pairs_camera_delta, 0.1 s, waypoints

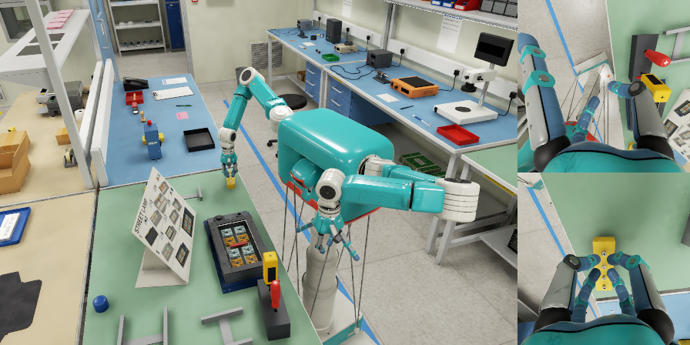R -142 7 1880, 3 85 53, -77 -32 56, 18, tips 0 -16 123, 16 0 123, 0 16 123, -16 0 123. L 194 213 1087, 3 84 53, -63 43 -65, 22, tips 0 18 123, 95 0 110, 0 -18 124, -96 0 108. Base. Camera 1071, -3 -85 -53

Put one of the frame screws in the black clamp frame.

R: position x=+1 y=+32 z=+17 rotation rx=+0.0 ry=-0.7 rz=+0.2 grip=-1 thumb thumb_x=+0 thumb_y=+0 thumb_z=-1 index index_x=-1 index_y=+0 index_z=+0 middle middle_x=+0 middle_y=+0 middle_z=+0 ring ring_x=+0 ring_y=+0 ring_z=+0 | L: position x=+0 y=+0 z=+0 rotation rx=+0.3 ry=+0.0 rz=+0.2 grip=+1 thumb thumb_x=+0 thumb_y=-1 thumb_z=+0 index index_x=+2 index_y=+0 index_z=-2 middle middle_x=+0 middle_y=+0 middle_z=+0 ring ring_x=+1 ring_y=+0 ring_z=+0 | base forward=+0 left=+0 turn_left=+0.0
